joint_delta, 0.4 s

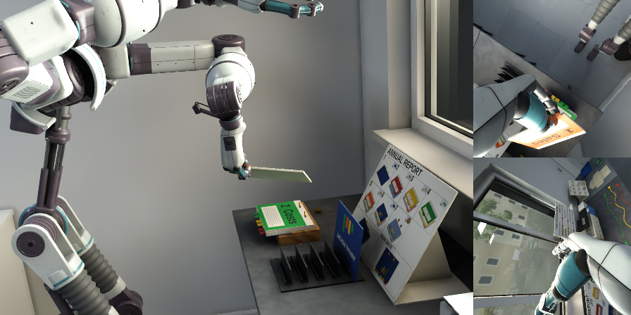R joints 33 102 10 133 -133 66 1, 626 -441 737, 95 30 -1, 27 -87 -41, 119, tips 21 -14 152, 30 130 154, 6 130 155. L joints 105 15 -100 116 75 -95 -10, 503 -34 237, 35 71 -61, 16 60 78, 0, tips 21 -48 153, 34 -63 154, 9 -67 154. Torso joints 516. Base. Camera 396 -1630 740, 5 96 -28, 99 -9 -10

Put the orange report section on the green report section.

R500501500500500501501500t500500500 L512514380620333504384500t504477491i497512495m499510495
